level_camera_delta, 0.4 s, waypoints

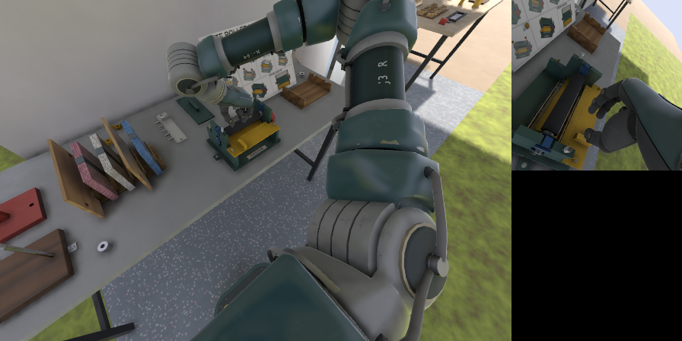R -58 378 434, 1 100 3, 78 -3 62, 22, tips 15 28 125, 24 65 126, 6 66 126, -10 40 66, -21 39 59. Base. Head -39 57. Camera 548, 0 84 55, 100 0 0

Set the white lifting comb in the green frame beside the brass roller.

R500500501500500500501t500499500i500500500m500500500r500500500l500500500 B579486498
